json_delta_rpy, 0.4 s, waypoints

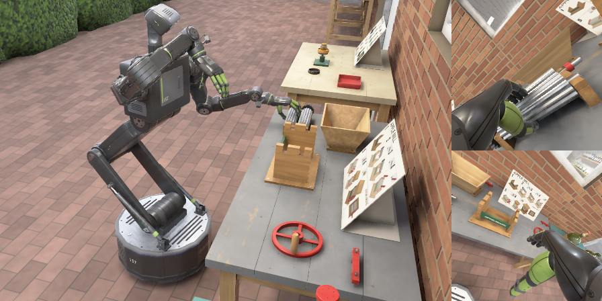R 355 -62 349, 0 0 -100, 100 0 0, 96, tips 15 -12 123, 21 106 124, 4 106 125, -13 107 122, -28 104 102. L 479 509 50, 54 21 -81, -79 -21 -58, 50, tips 15 -12 125, 21 -77 125, 4 -78 125, -13 -78 122, -28 -75 109. Base. Camera 1154 -1330 925, -44 75 -49, 86 51 2

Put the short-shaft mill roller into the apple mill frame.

{"right": {"position": {"x": 0.4, "y": 0.1, "z": -0.1}}, "left": {"position": {"x": 15.0, "y": -23.1, "z": 75.6}, "rotation": {"roll": 0.2, "pitch": -0.7, "yaw": 0.0}, "grip": 0.37, "thumb": {"thumb_x": 4.8, "thumb_y": -50.0, "thumb_z": -18.2}, "index": {"index_x": -1.1, "index_y": 27.0, "index_z": -7.1}, "middle": {"middle_x": 1.1, "middle_y": 14.3, "middle_z": -3.0}, "ring": {"ring_x": 1.1, "ring_y": 8.4, "ring_z": -1.0}, "little": {"little_x": 0.0, "little_y": 2.4, "little_z": 0.0}}, "base": {"forward": 0.1, "left": 0.1, "turn_left": 0.0}}
